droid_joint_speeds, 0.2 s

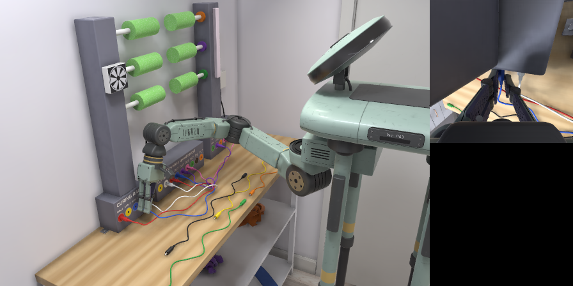R joints 28 98 -76 101 105 -82 74, 682 281 61, 2 35 -94, 2 -94 -35, 11. Torso joints 580. Base. Camera -66 1091 753, 46 -79 -40, -87 -49 -3

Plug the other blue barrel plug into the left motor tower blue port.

[-0.03, -0.01, -0.01, -0.09, -0.01, -0.02, -0.06, 1.00, 0.000, 0.000, 0.000, 0.00]
